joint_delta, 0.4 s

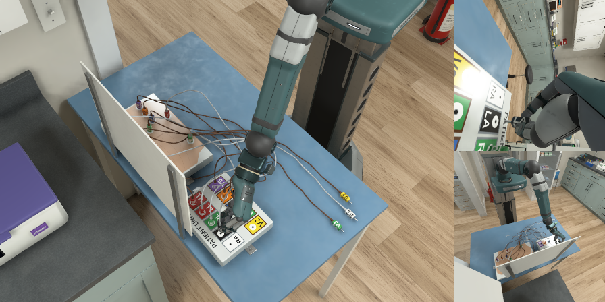R joints -14 72 79 -29 -46, 764 157 88, 54 -31 -78, 65 75 16, 1, tips 16 36 123, 17 58 124, 7 46 63. Torso joints 839. Base. Camera 1148 493 1199, -42 -36 -83, -66 76 1

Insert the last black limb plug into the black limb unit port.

R500513491493502499t500506499i500495499m500500500 B500500500
